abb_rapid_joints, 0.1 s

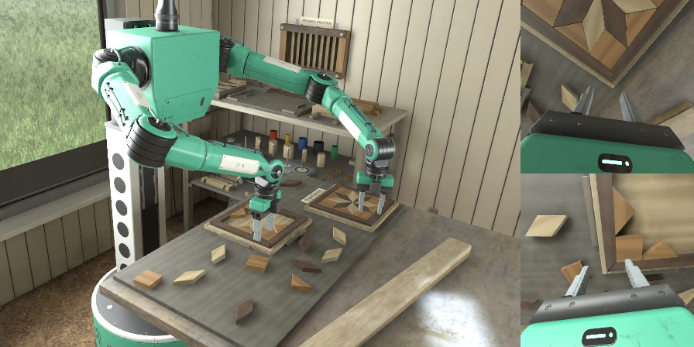R joints 77 30 -106 99 75 -70 68, 541 -110 798, 0 0 -100, -9 100 0, 66. L joints 78 22 -98 54 88 -73 -31, 750 205 816, 0 0 -100, 90 44 0, 50. Torso joints 661. Base. Camera 1193 -1166 1511, -50 78 -39, 83 56 5
T_ROB_R: MoveAbsJ [77.4,30.4,-105.9,98.9,74.9,-70.0,67.8], vmax, fine, tool0;
T_ROB_R: g_MoveTo 66.4;
T_ROB_L: MoveAbsJ [77.7,21.9,-98.4,53.8,88.3,-72.7,-30.8], vmax, fine, tool0;
T_ROB_L: g_MoveTo 49.9;
Set_torso [661.4];
Set_base [0.0,0.0,0.0];

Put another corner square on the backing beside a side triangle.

T_ROB_R: MoveAbsJ [78.7,34.3,-106.7,97.5,76.8,-68.6,56.6], vmax, fine, tool0;
T_ROB_L: MoveAbsJ [77.8,22.0,-98.4,54.0,88.4,-72.8,-30.8], vmax, fine, tool0;
Set_torso [660.0];
Set_base [0.1,0.0,0.0];
